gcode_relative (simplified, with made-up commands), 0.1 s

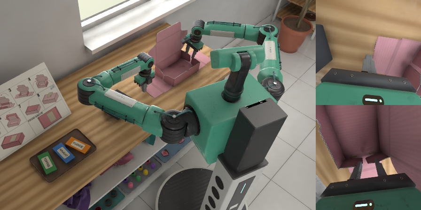R 670 -204 74, 15 3 -99, 93 33 15, 40. L 538 161 30, 1 0 -100, 32 -95 1, 0. Base. Camera -606 701 1293, 59 -33 -74, -43 -90 5

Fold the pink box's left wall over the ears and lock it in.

T1 G91 G1 X0.0 Y0.0 Z0.0 A0.0 B0.0 C0.0 S41.7
T2 G91 G1 X-0.1 Y0.0 Z-1.4
